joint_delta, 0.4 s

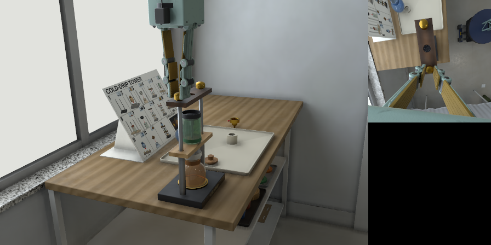R joints -19 48 79 0 53 125, 894 305 332, 0 0 -100, -96 26 0, 27. Torso joints 235. Camera 482 1164 546, 40 -86 -31, -91 -41 -3

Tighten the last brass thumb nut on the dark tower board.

R500501498500502717474
